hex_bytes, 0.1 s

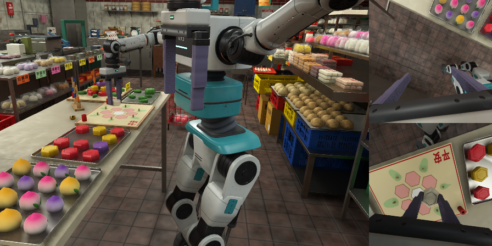R -332 375 1344, 0 100 -1, -55 -1 -83, 47. L -2 144 577, 0 100 0, -42 0 91, 128. Base. Camera 467, 1 34 94, 100 -2 0

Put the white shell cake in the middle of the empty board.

7A675E84980180583AA8A800800800800800800000800800800
